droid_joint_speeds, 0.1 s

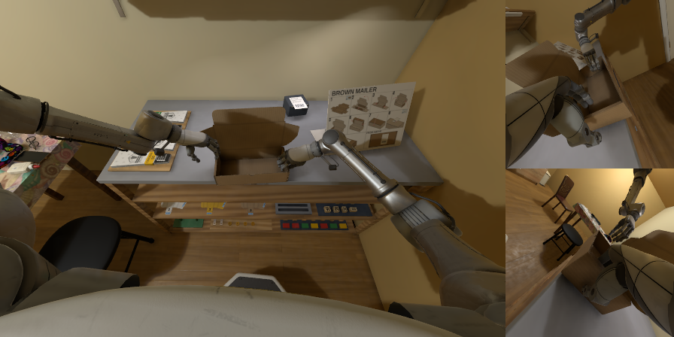R joints 36 34 -35 88 92 -66 -77, 625 -99 854, 18 30 -94, -26 93 25, 5, tips 17 42 132, 25 63 134, 6 64 134, -11 63 131. L joints 79 71 -120 101 3 18 66, 585 238 934, 5 -13 -99, -33 93 -14, 62, tips 12 -13 134, 25 -89 135, 7 -94 140, -12 -90 131. Torso joints 800. Base. Head 5 53. Camera 131 7 1490, 60 5 -80, 9 -100 0

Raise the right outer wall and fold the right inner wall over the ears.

[0.10, -0.12, -0.05, -0.13, -0.05, 0.02, 0.02, 1.00, -0.002, -0.006, 0.013, -0.001, -0.012, -0.002, 0.000, 0.000, 0.000, 0.000, -0.011, -0.001, 0.06, 0.24, -0.02, 0.46, 0.05, -0.67, 0.31, 0.28, -0.005, 0.037, 0.000, 0.000, -0.034, 0.000, 0.001, -0.024, -0.008, 0.000, -0.037, 0.000, 0.000, 0.000, 0.000, 0.00, 0.00, 0.00]
